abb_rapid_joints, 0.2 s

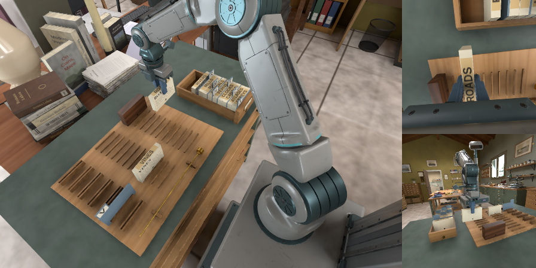R joints 34 43 25 84 -23 58 -91, 616 -190 134, -1 -4 -100, -100 2 1, 20. Torso joints 565. Base. Camera 156 260 697, 32 -50 -81, -86 -52 -2
MoveAbsJ [34.2,42.6,25.3,83.7,-22.7,58.4,-91.4], vmax, fine, tool0;
g_MoveTo 19.8;
Set_torso [564.7];
Set_base [0.0,0.0,0.0];

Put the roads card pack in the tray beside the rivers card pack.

MoveAbsJ [38.6,43.1,24.6,81.7,-23.1,59.1,-96.7], vmax, fine, tool0;
g_MoveTo 0.0;
